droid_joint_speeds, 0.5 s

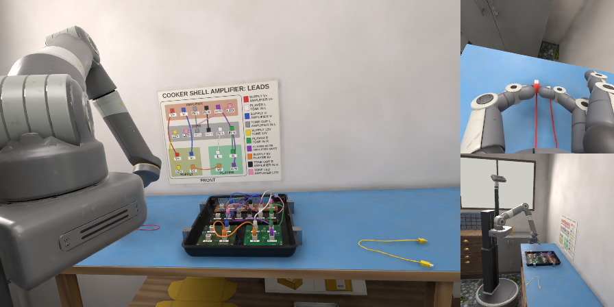R joints -52 59 -22 112 -62 -67 118, 389 420 38, -22 62 -75, 88 45 12, 5, tips 0 -16 157, 30 99 175, 0 12 160, -30 104 172. Torso joints 892. Base. Camera -128 -424 437, 85 50 -19, 49 -87 -8

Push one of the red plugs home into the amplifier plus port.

[-0.01, -0.03, -0.02, 0.00, -0.04, 0.00, 0.00, 1.00, 0.000, 0.004, -0.001, 0.000, 0.001, -0.001, 0.000, -0.006, -0.003, 0.000, -0.002, 0.000, 0.000, 0.000, 0.000, 0.000]
